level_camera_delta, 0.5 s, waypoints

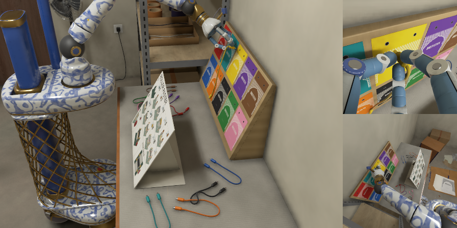R 252 617 1415, 70 52 -50, -63 12 -76, 8, tips 0 -13 146, 11 3 149, -11 4 149. Base. Camera 963, 0 57 82, 100 1 0

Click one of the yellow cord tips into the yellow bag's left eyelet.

R500500500500500500492t500500500i488499495m512498495 B500500500
